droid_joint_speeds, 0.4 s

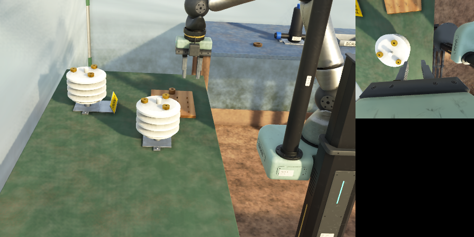R joints -54 20 47 93 -15 74 103, 34 489 259, 0 0 -100, 0 -100 0, 33. Torso joints 496. Base. Camera -1235 608 774, 88 -6 -47, -3 -100 6

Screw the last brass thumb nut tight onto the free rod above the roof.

done
